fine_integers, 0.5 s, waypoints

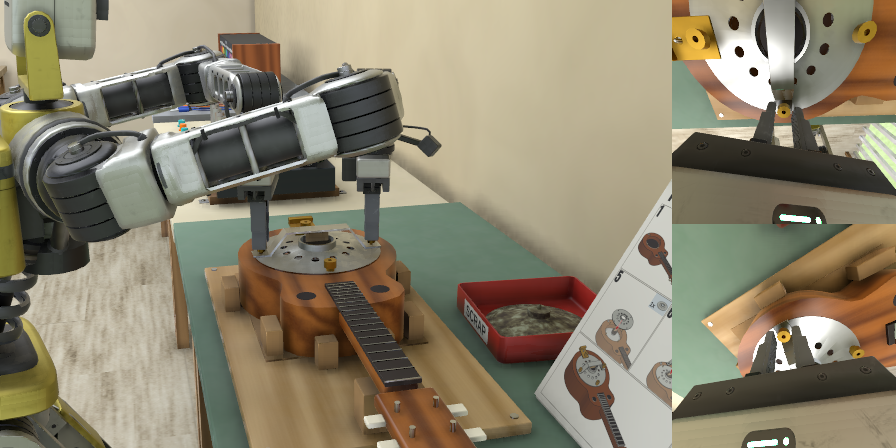R 474 -119 100, 0 0 -100, -52 -86 0, 23. L 312 -72 100, 0 0 -100, -52 -86 0, 23. Base. Camera -145 -1092 485, 47 82 -31, 87 -50 0
47381,-11918,9987,30230,-8416,-29,2269,31163,-7249,9978,-30229,8402,-6,2319,0,0,0

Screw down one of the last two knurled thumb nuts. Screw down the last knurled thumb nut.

47890,-11600,10042,30508,7476,0,2269,30767,-7533,10010,-30495,-7512,39,2319,-16,1,0
